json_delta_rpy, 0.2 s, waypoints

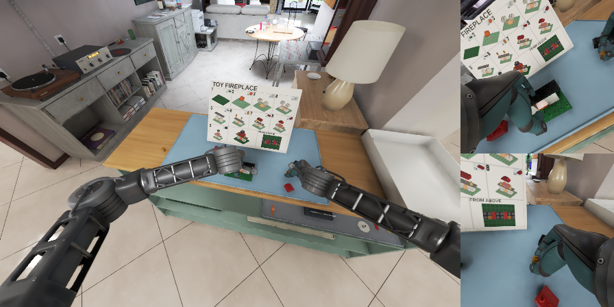R 649 -165 25, 19 37 -91, 88 -48 -1, 9, tips 15 31 124, 16 65 125, 6 44 74, -10 40 66. L 599 55 59, 0 -4 -100, -100 2 0, 25, tips 16 -21 106, 15 -78 112, 7 -44 74, -10 -40 66. Base. Camera 234 16 618, 61 13 -78, 21 -98 0

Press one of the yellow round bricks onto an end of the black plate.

{"right": {"position": {"x": -0.2, "y": -0.1, "z": -0.3}, "grip": 0.05, "thumb": {"thumb_x": -0.5, "thumb_y": 3.5, "thumb_z": 0.0}, "index": {"index_x": -0.5, "index_y": -1.0, "index_z": 0.0}, "middle": {"middle_x": 0.0, "middle_y": 0.1, "middle_z": 0.2}, "ring": {"ring_x": 0.0, "ring_y": 0.4, "ring_z": -0.7}}, "left": {"position": {"x": -0.4, "y": -0.2, "z": -0.1}, "rotation": {"roll": 0.0, "pitch": 0.1, "yaw": 0.0}, "grip": 0.24, "thumb": {"thumb_x": 0.1, "thumb_y": -0.3, "thumb_z": -0.3}, "index": {"index_x": 1.0, "index_y": 4.7, "index_z": -3.5}, "middle": {"middle_x": 0.0, "middle_y": 0.6, "middle_z": -0.6}, "ring": {"ring_x": 0.0, "ring_y": 0.3, "ring_z": -0.2}}, "base": {"forward": -0.2, "left": 0.0, "turn_left": 0.0}}
